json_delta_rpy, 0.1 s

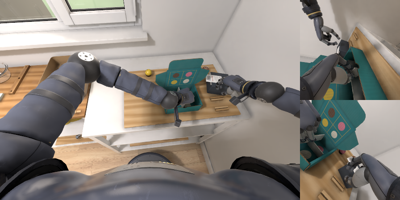R 478 -384 133, 22 -11 -97, 92 35 17, 19, tips 15 30 124, 24 63 125, 6 64 125, -10 40 66, -22 39 60. L 450 -188 74, 46 -3 -89, -18 98 -12, 0, tips 15 -40 124, 24 -51 126, 6 -54 125, -10 -42 56, -22 -42 51. Base. Camera 118 -1 639, 51 0 -86, -1 -100 0

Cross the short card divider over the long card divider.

{"left": {"position": {"x": 0.5, "y": 0.6, "z": -4.7}}}
